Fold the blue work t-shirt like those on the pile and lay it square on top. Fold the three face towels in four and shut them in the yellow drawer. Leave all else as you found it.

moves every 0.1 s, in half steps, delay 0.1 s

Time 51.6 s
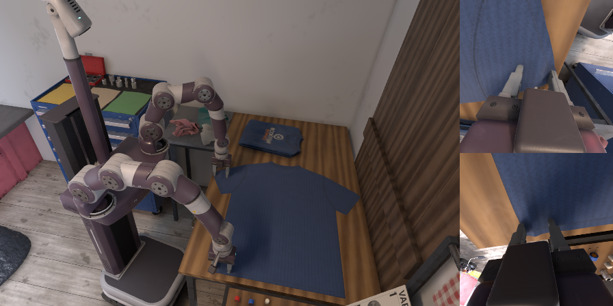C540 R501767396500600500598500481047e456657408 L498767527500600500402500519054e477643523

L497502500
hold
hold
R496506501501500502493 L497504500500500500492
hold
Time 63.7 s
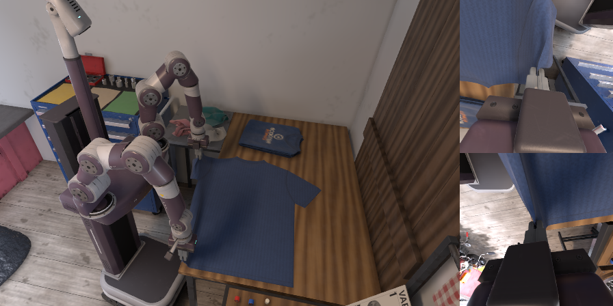C540 R464759403498600500598502480004e441637410 L470742532500600500402500519004e452618525

R506492498 L530480493501500502500
R510490497500500503500 L545476490
R513492498501500504500 L555476487
R515494497501500504500 L561482488498500501500
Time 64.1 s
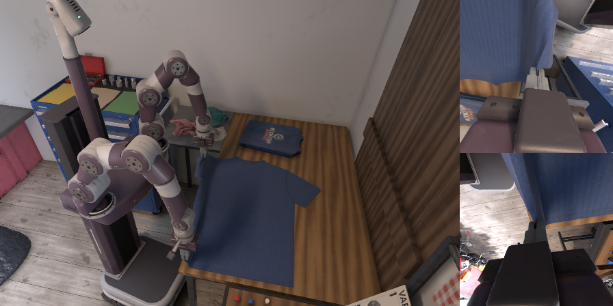C540 R466757402496600501598504480004e441636410 L477738531499600501402498519004e452616523

R516496495501500504500 L562488487500500503500
R516496495501500504500 L565490487
R515496497501498504500 L565492487500500500500
R515498497501498504500 L562496487500500500500
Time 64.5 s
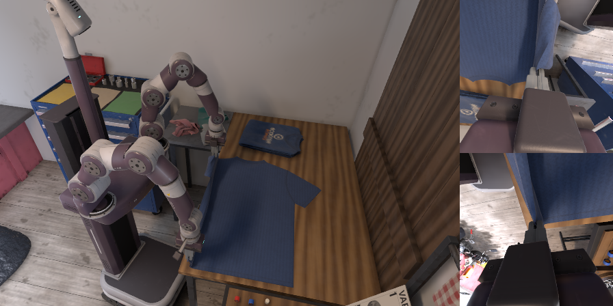C540 R470756402492600501598508480004e443638410 L491735528497600501402496519004e458618521

R516500495501500504500 L559504486500500500500
R515504497502500506500 L559516486501500502500
R515506497502500506500 L561524488
R515508497501500504500 L559530489500500500500
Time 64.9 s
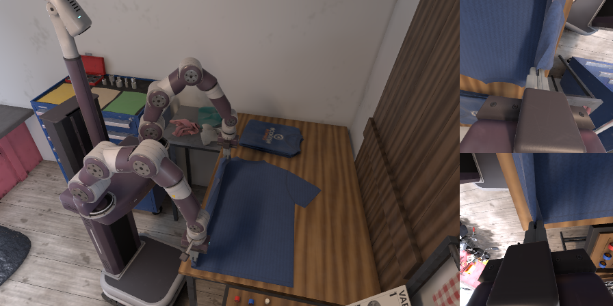C540 R474757401488599502597512481004e446640410 L505736525495600502402494519004e467623519

R513510498501500504500 L553534488501500502500
R512510496502500506500 L549536489501500502500
R512512496502500506500 L546540491
R510512497500500507500 L543546491500500500500
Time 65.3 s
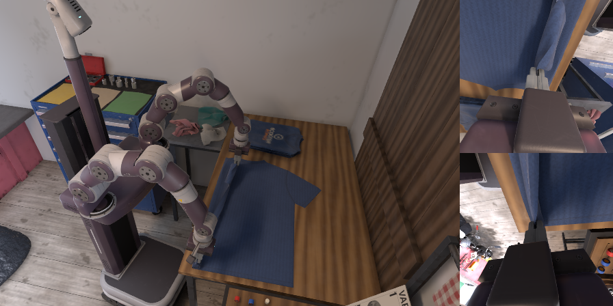C540 R477759400483599503597517481004e450645409 L518744523492600502402492519004e478633518

R508512497501500509500 L541550492500500503500
R508510497501500509500 L539552492501500504500
R509506499501500509500 L534546492502500503500
R506504498503500510500 L526536496501500502500
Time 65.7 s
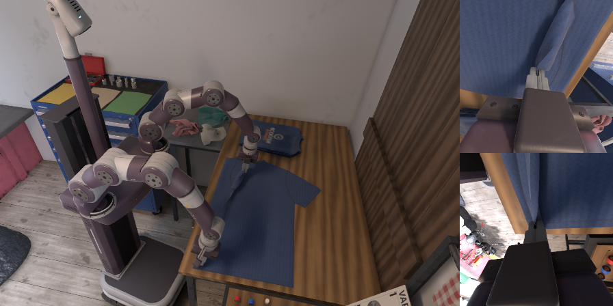C540 R480762400477597504595523481004e453651408 L528755521489599502402489519004e488646517

R502500499503500508500 L518526497501500502500
R500500500501500504500 L508516497
R499500498 L502506499
R499498498 L500500500
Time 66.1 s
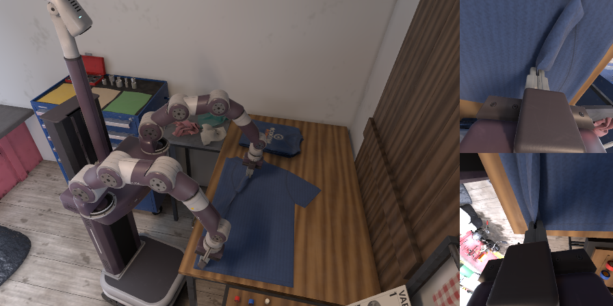C540 R481763400471596505594529482004e455654408 L533762520487599503403486518004e493654516

hold
hold
R499498498500500500510 L499498498500500500510
R502498499500500500506 L502498499500500500506
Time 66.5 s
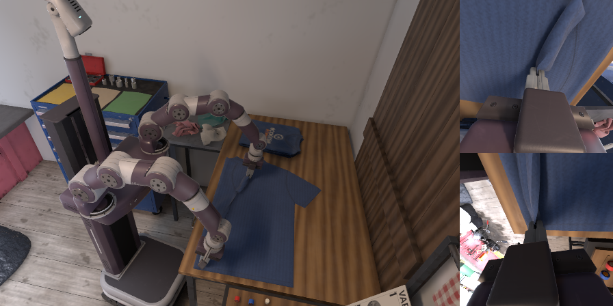C540 R481763399471596505594529482004e455654408 L533762520487599503403487519004e493654516

R508500497500500497531 L508500497499500498536
R516500495501500494500 L518500494499500496500
R521500495500500493523 L526500491498500494529
R516500495 L520500493498500494500
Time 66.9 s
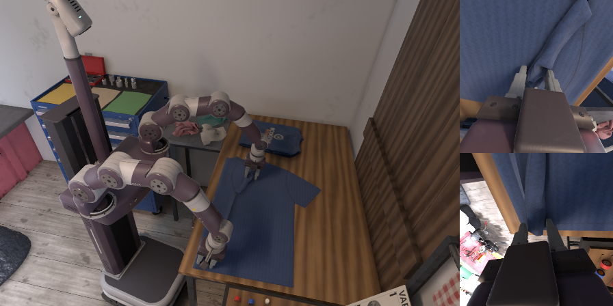C540 R484763399474596505595527482050e456655408 L536762520489599502402489519050e493656516

R510498497499500496500 L510500497
L503498498499500498500
hold
hold
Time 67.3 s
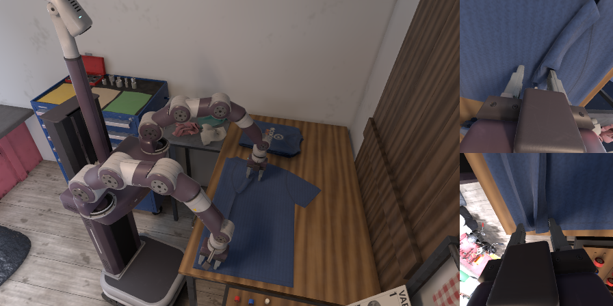C540 R487763398476597505595525482050e456655408 L539763519491600501402491519050e494657516

hold
R503500498 L500494500
R510500497499500496500 L500492500500500497500
R519498496499500491500 L499486498499500496500
R528498494497500490500 L497480500498500494500
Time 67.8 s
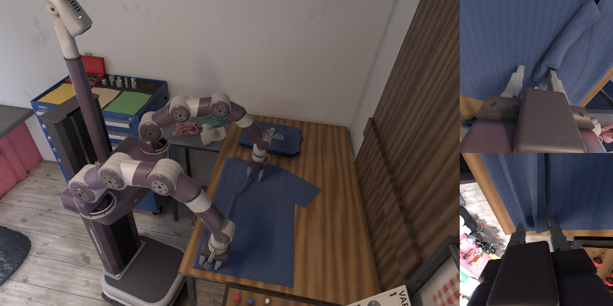C540 R488763398477597505595523482050e456656408 L539762519492600501402492519050e494656516

R537498490498500487500 L497476500499500491500
R545498490497500485500 L500474500499500491500
R542496489495500484500 L502472499500500493500
R537490493497500485500 L502472499499500496500
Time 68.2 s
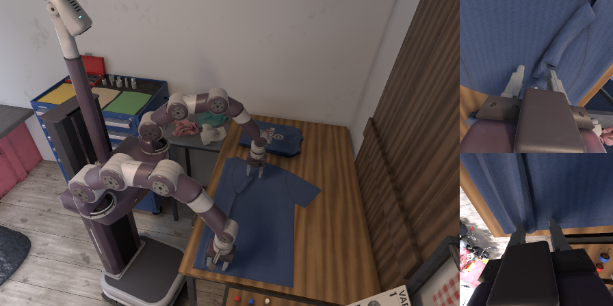C540 R496763396486599503597514481050e457657408 L539757519498600500402498519050e491651516

R532480494499500488500 L500474497
R530472493499500491500 L500476500499500498500
R527462493500500493500 L500478500
R524454495500500493500 L502478499
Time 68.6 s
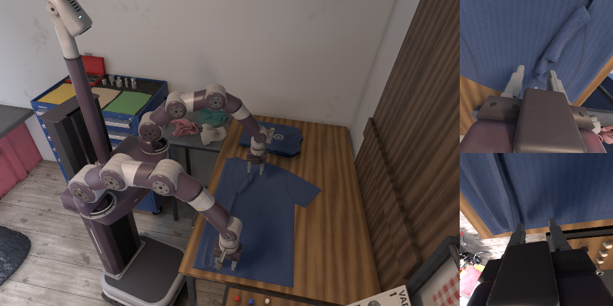C540 R504759395495600501598505481050e457656408 L540752519500600500402500519050e489647517

R516456495498502494500 L502482499
R509464496499500496500 L500486497
R506474498 L500490497
R502484499499500498500 L499494498
